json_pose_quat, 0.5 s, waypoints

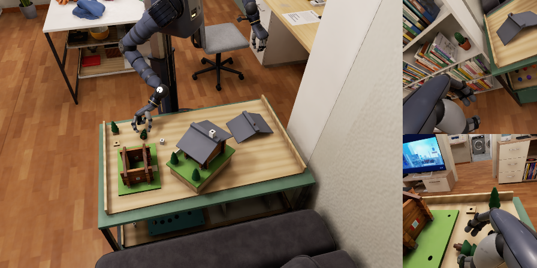R 62 -517 65, 33 -62 -71, -88 -47 0, 42, tips 15 18 124, 24 75 126, 6 75 125, -10 40 66, -22 39 59. L 419 220 217, 0 0 -100, -86 51 0, 24, tips 15 -27 124, 24 -66 125, 6 -66 125, -10 -40 66, -21 -39 60. Base. Camera 761 -1305 1144, -28 61 -74, 91 42 -1
{"right": {"position": [0.062, -0.517, 0.065], "rotation": [0.197, 0.792, -0.476, 0.328], "gripper": 0.042, "thumb": [0.015, 0.018, 0.124], "index": [0.024, 0.075, 0.126], "middle": [0.006, 0.075, 0.125], "ring": [-0.010, 0.040, 0.066], "little": [-0.022, 0.039, 0.059]}, "left": {"position": [0.419, 0.220, 0.217], "rotation": [0.000, -0.495, 0.869, 0.000], "gripper": 0.024, "thumb": [0.015, -0.027, 0.124], "index": [0.024, -0.066, 0.125], "middle": [0.006, -0.066, 0.125], "ring": [-0.010, -0.040, 0.066], "little": [-0.021, -0.039, 0.060]}, "base": [0.000, 0.000, 0.000]}

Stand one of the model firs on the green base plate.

{"right": {"position": [0.060, -0.518, 0.049], "rotation": [0.187, 0.796, -0.476, 0.323], "middle": [0.006, 0.076, 0.125], "little": [-0.021, 0.039, 0.059]}, "left": {"rotation": [0.001, -0.495, 0.869, 0.000], "little": [-0.021, -0.039, 0.059]}}
